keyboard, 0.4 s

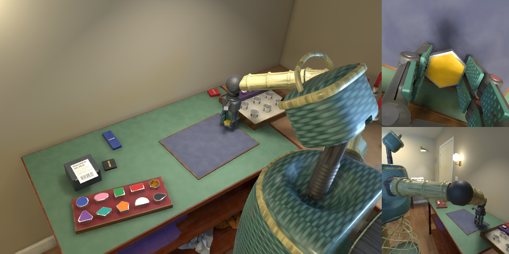R 246 1108 1368, -1 100 0, -70 0 71, 47. Camera 1156, 3 65 76, 100 -4 0

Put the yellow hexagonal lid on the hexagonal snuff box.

> a59 r31 s72 q1 x8
